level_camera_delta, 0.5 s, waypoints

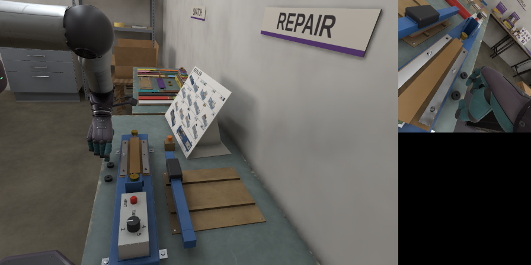R -270 469 685, 0 100 0, 23 0 -97, 22, tips 17 21 107, 17 72 108, 7 44 74, -10 40 66, -21 39 60. Base. Camera 511, 4 45 89, 100 -8 0

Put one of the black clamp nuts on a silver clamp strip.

R501540500500500500501t500500500i500500500m500500499r500501500l500500500 B500500500
